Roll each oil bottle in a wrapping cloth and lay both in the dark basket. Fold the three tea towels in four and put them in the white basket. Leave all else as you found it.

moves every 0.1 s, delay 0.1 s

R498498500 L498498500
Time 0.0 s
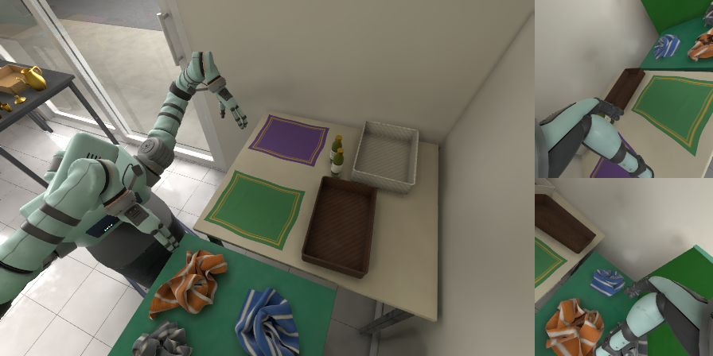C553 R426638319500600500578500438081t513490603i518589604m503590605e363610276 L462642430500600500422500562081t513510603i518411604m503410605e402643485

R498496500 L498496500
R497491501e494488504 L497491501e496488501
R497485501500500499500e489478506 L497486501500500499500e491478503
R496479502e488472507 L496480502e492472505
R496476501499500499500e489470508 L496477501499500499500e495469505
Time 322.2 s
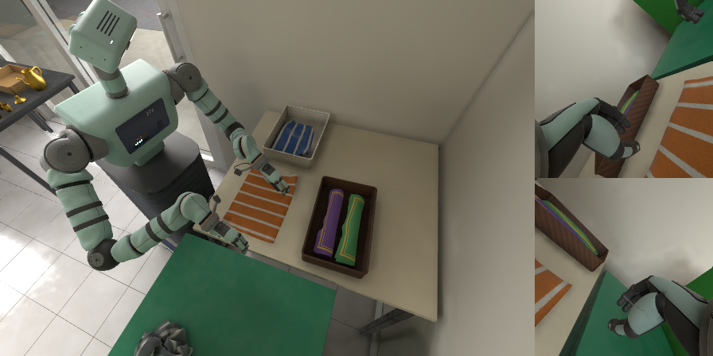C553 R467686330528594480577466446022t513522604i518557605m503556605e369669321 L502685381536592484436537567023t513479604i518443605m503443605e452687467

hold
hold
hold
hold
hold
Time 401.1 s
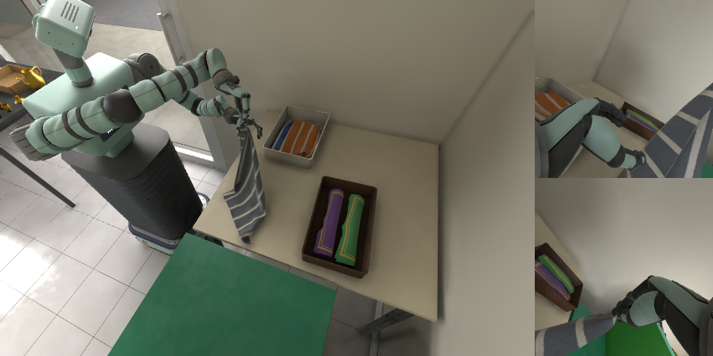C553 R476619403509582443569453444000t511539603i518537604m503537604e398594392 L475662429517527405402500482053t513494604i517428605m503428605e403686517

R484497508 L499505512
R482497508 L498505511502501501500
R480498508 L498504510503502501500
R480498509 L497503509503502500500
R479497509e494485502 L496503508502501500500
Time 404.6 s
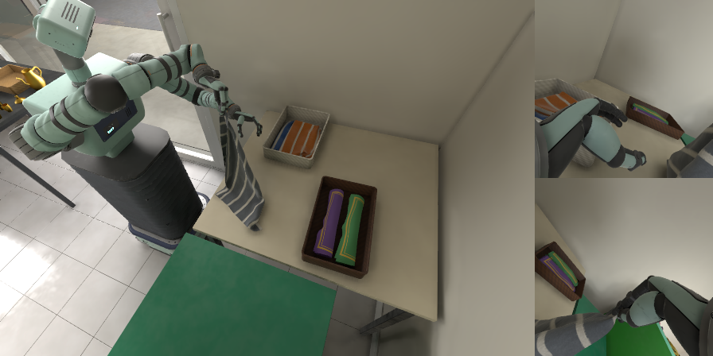C553 R460618412509582443569454444000t511539603i518537604m503537604e394583391 L474667439512534407401500488053t513494604i517428605m503428605e402681530

hold
hold
hold
L487493498499494499500t500498500i500501500m500502500
L475486497498489499500t500493500i500504500
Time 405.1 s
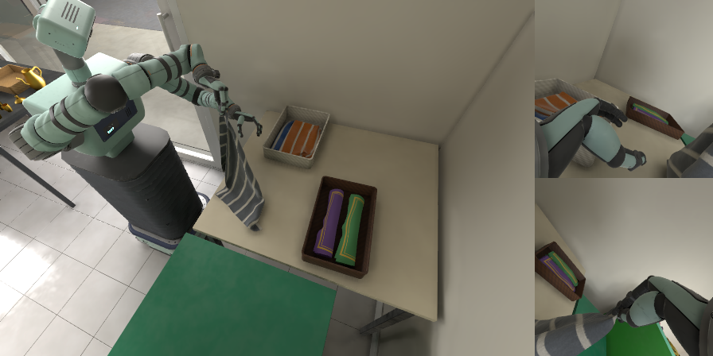C553 R460618412509582443569454444000t511539603i518537604m503537604e394583391 L474667439512534407401500488053t513494604i517428605m503428605e402681530

L471483496497487499500t500497500i500503500
L472484495496486499500t500496500i500503500m500502500
L475485494496486499500t500489499i500507500m500505499e472518463
R498499500 L477485492497486498500t500498500i500502500m500501500e476514463
L480486491497486498500t500502500i500499500m500501500e482510465
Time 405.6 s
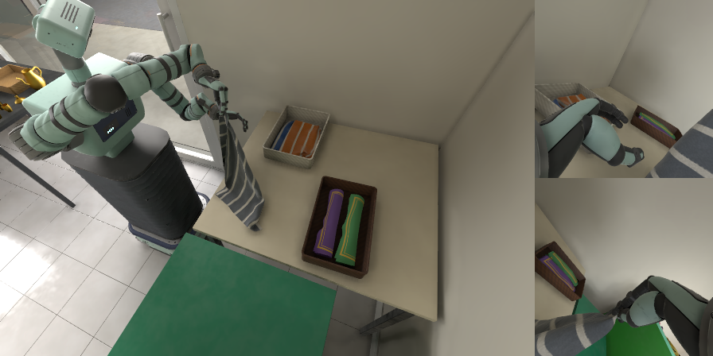C553 R460618412509582443569454444000t511539603i518537604m503537604e394583391 L461660437534528410407500464042t513487604i517433605m503431605e386693513

L482486489497487499500e490506468
L484485486498487499500e497502469
L486486484499488499500e501500469
L486486483499488499500e504498469
L486486482499488499500e504497467
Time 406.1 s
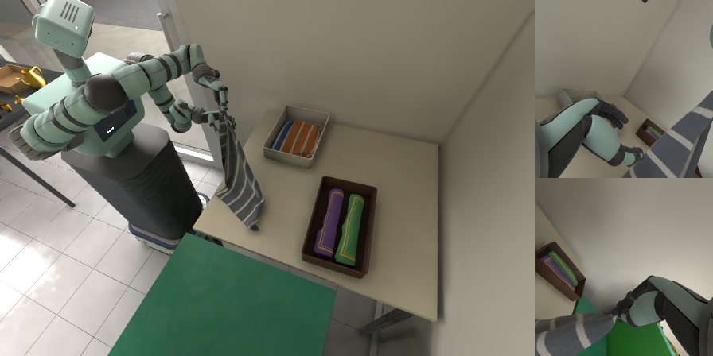C553 R460618412509582443569454444000t511539603i518537604m503537604e394583391 L453653432557524421419500442044t513488604i517432605m503432605e380696495

L487486482499488499500e501495465
L488488482499488499500e502494466
L490489484500488499500e506492471
L492490486500488499500e508491474
L496491487499490500500e508491477
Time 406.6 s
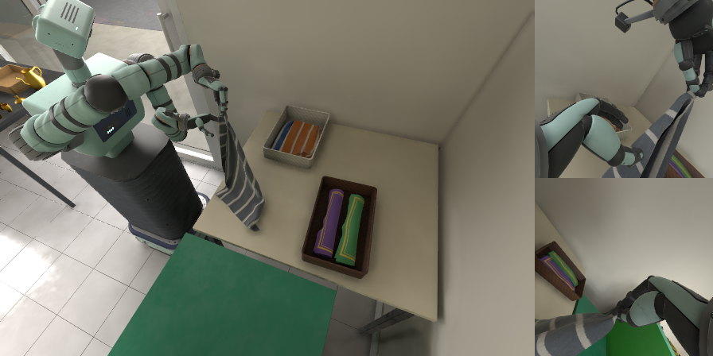C553 R460619412509582443569454444000t511539603i518537604m503537604e394583391 L447646423574521436435500424044t513489604i517432605m503432605e381694478

L500493488500492500500e508491480
L504494489500493500500e508491483
L507495491500494500500e510492486
L509497495500496500500e511494493
L511498498e512496499
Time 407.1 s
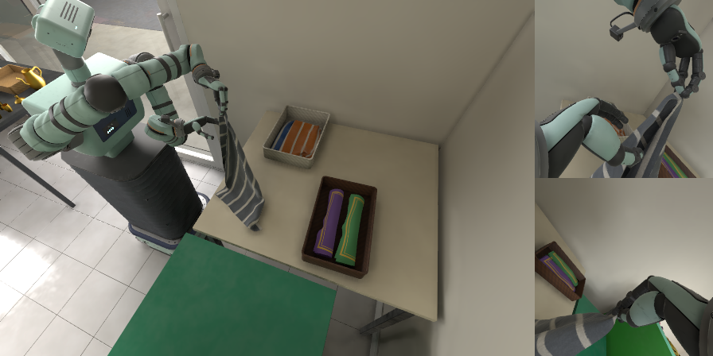C553 R460618412509582444569454444000t511539603i518537604m503537604e394583391 L448643417584521449448500415044t513489604i517432605m503432605e386689467

L511498501500499500500e513497502
L511499503e514498504
L511498503e514498505
L511498503e514498506
L511498504e514498507
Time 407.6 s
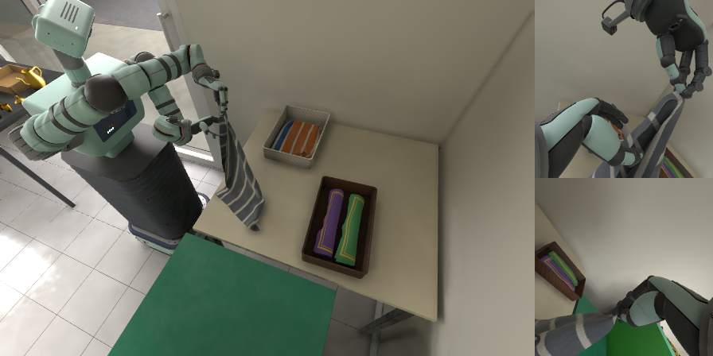C553 R460619412509582444569454444000t511539603i518537604m503537604e394583391 L455643417585521451450500413044t513489604i517432605m503432605e392687468

L510499505e512498507
L505498503e507498505
Le503499501
hold
hold
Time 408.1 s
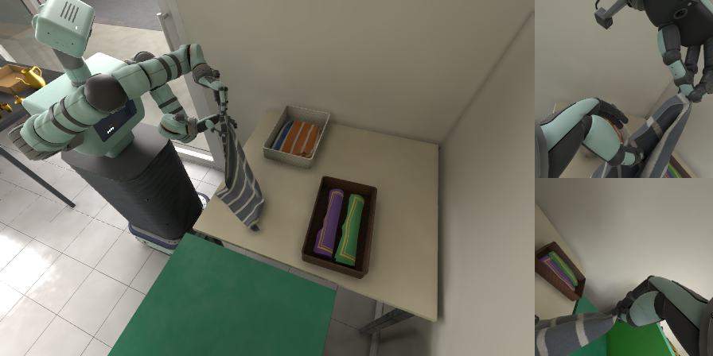C553 R460618412509582443569454444000t511539603i518537604m503537604e394583391 L460643419585521451450500413044t513489604i517432605m503432605e397686470

hold
L499499500
hold
hold
hold
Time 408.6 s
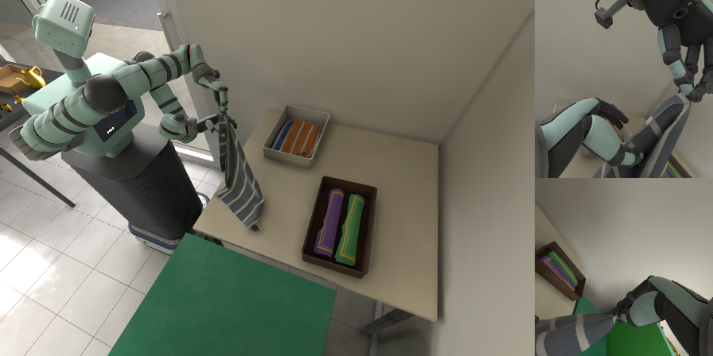C553 R460618412509582444569454444000t511539603i518537604m503537604e394583391 L460643419585521451450500413044t513489604i517432605m503432605e397686470

hold
hold
hold
hold
hold
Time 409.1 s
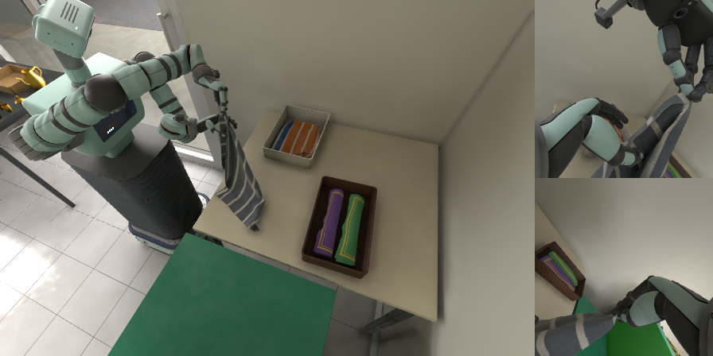C553 R460618412509582444569454444000t511539603i518537604m503537604e394583391 L460643419585521451450500413044t513489604i517432605m503432605e397686470

hold
hold
hold
hold
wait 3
L499498499t500497500i500503500m500503500
